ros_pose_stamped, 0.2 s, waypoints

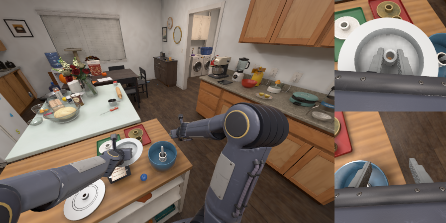R 501 -366 183, 64 -20 -74, -28 -96 1, 74. L 527 -42 192, 69 -31 -65, -41 -91 0, 25. Base. Camera 50 -45 728, 73 -40 -56, -49 -87 0
right_pose: {position: {x: 0.5007, y: -0.3657, z: 0.1827}, orientation: {x: 0.924, y: -0.130, z: 0.356, w: 0.057}}
right_gripper: {position: 0.0741}
left_pose: {position: {x: 0.5266, y: -0.0423, z: 0.1917}, orientation: {x: 0.887, y: -0.193, z: 0.410, w: 0.087}}
left_gripper: {position: 0.0253}
base: {forward: 0.0000, left: 0.0000, turn_left: 0.000}

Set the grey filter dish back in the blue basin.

right_pose: {position: {x: 0.5040, y: -0.4032, z: 0.1851}, orientation: {x: 0.910, y: -0.154, z: 0.379, w: 0.068}}
left_pose: {position: {x: 0.5198, y: -0.0783, z: 0.1918}, orientation: {x: 0.878, y: -0.223, z: 0.410, w: 0.102}}
left_gripper: {position: 0.0004}
base: {forward: 0.0001, left: 0.0001, turn_left: 0.000}
